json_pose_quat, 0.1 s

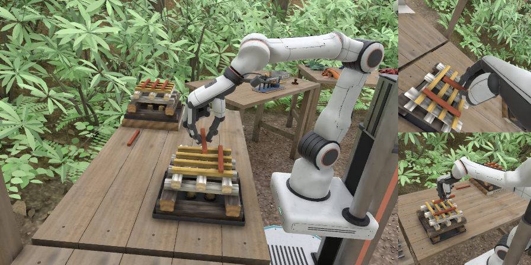R 495 164 220, -3 -1 -100, 99 11 -3, 10, tips 21 50 176, 34 82 178, 9 81 178, -14 60 79, -31 59 72. Base. Camera 492 952 600, 2 -91 -42, -100 -5 6
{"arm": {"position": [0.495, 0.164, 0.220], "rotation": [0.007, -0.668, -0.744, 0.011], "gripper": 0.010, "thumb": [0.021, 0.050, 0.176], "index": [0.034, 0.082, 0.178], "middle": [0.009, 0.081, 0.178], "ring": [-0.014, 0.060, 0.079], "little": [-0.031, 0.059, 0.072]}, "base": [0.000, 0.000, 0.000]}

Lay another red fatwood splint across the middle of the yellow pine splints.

{"arm": {"position": [0.488, 0.187, 0.201], "rotation": [0.011, -0.697, -0.717, 0.011], "gripper": 0.000, "thumb": [0.022, 0.057, 0.174], "index": [0.033, 0.078, 0.177], "middle": [0.009, 0.078, 0.176], "little": [-0.030, 0.059, 0.073]}}
